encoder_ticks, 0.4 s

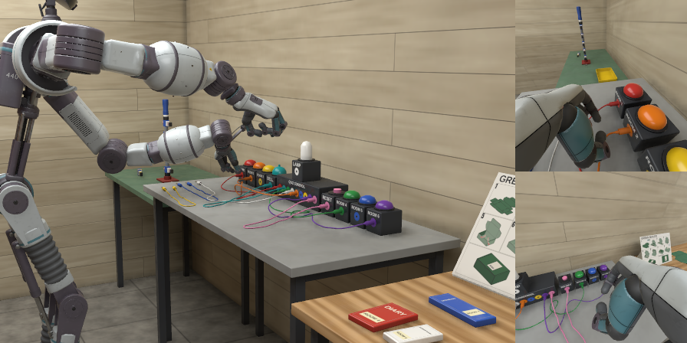R joints 79 98 -76 116 59 -41 85, 594 -566 305, 31 36 -88, 76 -65 0, 9, tips 24 37 133, 26 79 135, 9 54 93. L joints 46 1 -29 78 -27 -102 124, 809 116 62, 47 -2 -88, 9 -99 7, 10, tips 24 -37 133, 26 -80 135, 9 -54 93. Torso joints 539. Base. Camera -360 -2345 553, 45 87 -17, 89 -46 -1
2947,3163,1183,3371,2715,1579,3011,9,24,37,133,26,79,135,9,54,93,2571,2060,1723,2938,1746,885,3455,10,24,-37,133,26,-80,135,9,-54,93,539,0,0,2048

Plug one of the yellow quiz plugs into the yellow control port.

2946,3162,1182,3370,2714,1578,3011,9,24,37,132,26,80,135,9,54,93,2550,2069,1716,2997,1739,845,3441,10,24,-36,133,26,-80,135,8,-55,92,540,0,0,2048
